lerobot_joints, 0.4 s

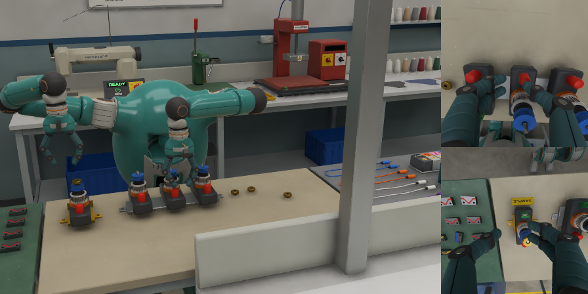R joints 122 105 -69 111 113 -105 -52, 419 -376 180, 0 1 -100, 1 100 1, 43, tips 0 -31 145, 12 30 147, -12 30 146. L joints 129 35 -77 82 -77 93 -15, 508 -35 98, 1 0 -100, 0 -100 0, 27, tips 0 23 146, 12 -22 146, -12 -22 146. Torso joints 368. Base. Camera 1866 -319 688, -90 28 -33, 30 96 -1
{"right_j1.pos": 121.9, "right_j2.pos": 104.6, "right_j3.pos": -69.3, "right_j4.pos": 110.5, "right_j5.pos": 113.3, "right_j6.pos": -104.6, "right_j7.pos": -51.9, "right_grip.pos": 34, "right_thumb_x.pos": 0.0, "right_thumb_y.pos": -30.5, "right_thumb_z.pos": 145.0, "right_index_x.pos": 11.5, "right_index_y.pos": 29.8, "right_index_z.pos": 146.6, "right_middle_x.pos": -11.5, "right_middle_y.pos": 29.9, "right_middle_z.pos": 146.5, "left_j1.pos": 128.9, "left_j2.pos": 35.5, "left_j3.pos": -77.3, "left_j4.pos": 82.4, "left_j5.pos": -76.9, "left_j6.pos": 93.0, "left_j7.pos": -14.5, "left_grip.pos": 22, "left_thumb_x.pos": 0.0, "left_thumb_y.pos": 22.7, "left_thumb_z.pos": 145.7, "left_index_x.pos": 11.5, "left_index_y.pos": -21.6, "left_index_z.pos": 146.5, "left_middle_x.pos": -11.5, "left_middle_y.pos": -21.8, "left_middle_z.pos": 146.1, "t1.pos": 367.5, "forward.pos": 0.0, "left.pos": 0.0, "turn_left.pos": 0.0}

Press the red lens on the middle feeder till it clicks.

{"right_j1.pos": 121.9, "right_j2.pos": 104.4, "right_j3.pos": -69.3, "right_j4.pos": 110.4, "right_j5.pos": 113.3, "right_j6.pos": -104.7, "right_j7.pos": -51.9, "right_grip.pos": 34, "right_thumb_x.pos": 0.0, "right_thumb_y.pos": -30.6, "right_thumb_z.pos": 145.0, "right_index_x.pos": 11.5, "right_index_y.pos": 29.7, "right_index_z.pos": 146.5, "right_middle_x.pos": -11.5, "right_middle_y.pos": 30.0, "right_middle_z.pos": 146.4, "left_j1.pos": 127.6, "left_j2.pos": 36.1, "left_j3.pos": -77.7, "left_j4.pos": 83.6, "left_j5.pos": -77.8, "left_j6.pos": 91.8, "left_j7.pos": -14.5, "left_grip.pos": 22, "left_thumb_x.pos": 0.0, "left_thumb_y.pos": 22.7, "left_thumb_z.pos": 145.7, "left_index_x.pos": 11.5, "left_index_y.pos": -21.7, "left_index_z.pos": 146.4, "left_middle_x.pos": -11.5, "left_middle_y.pos": -21.9, "left_middle_z.pos": 146.1, "t1.pos": 367.4, "forward.pos": 0.0, "left.pos": -0.1, "turn_left.pos": 0.0}
